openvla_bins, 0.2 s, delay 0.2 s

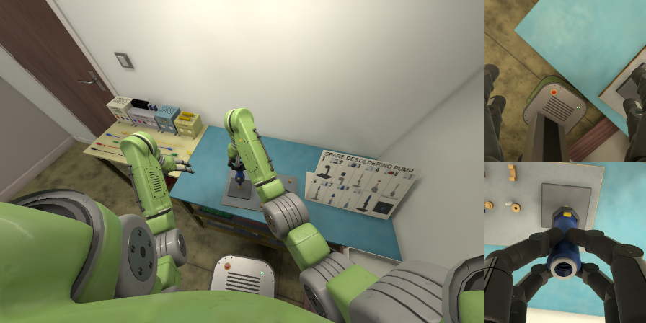R -11 19 718, 0 58 82, -100 -5 3, 1, tips 19 -9 145, 18 8 145, -18 7 144, -18 -9 145. L -297 65 712, 5 43 90, 87 -46 17, 126, tips 18 74 147, 18 -74 147, -18 -74 147, -18 74 147. Base. Camera 851, 0 -58 -82

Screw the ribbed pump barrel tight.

128 128 128 128 143 149 0 128 128 128 128 128 128 128 128 128 128 128 128 128 128 128 128 128 128 255 128 128 128 128 128 128 128 128 128 128 128 128 128 128 128
